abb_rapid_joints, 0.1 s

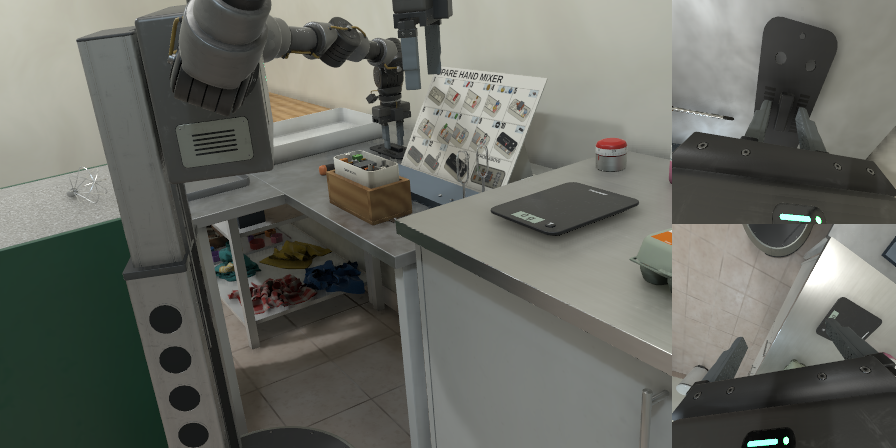R joints 152 37 -122 130 -66 42 -155, 380 -258 400, 0 0 -100, 46 89 0, 110. L joints 80 51 -132 24 -57 41 9, 473 735 33, 0 0 -100, 93 37 -1, 36. Torso joints 775. Base. Camera 178 -1256 568, 4 93 -36, 99 -9 -12
T_ROB_R: MoveAbsJ [152.1,36.7,-122.2,129.8,-66.2,42.0,-154.9], vmax, fine, tool0;
T_ROB_R: g_MoveTo 110.0;
T_ROB_L: MoveAbsJ [80.0,51.3,-132.4,24.0,-57.4,40.9,9.5], vmax, fine, tool0;
T_ROB_L: g_MoveTo 35.9;
Set_torso [775.4];
Set_base [0.0,0.0,0.0];

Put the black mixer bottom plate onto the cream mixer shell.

T_ROB_L: MoveAbsJ [78.2,50.5,-133.2,22.5,-55.3,42.5,10.8], vmax, fine, tool0;
Set_base [0.2,0.0,0.0];
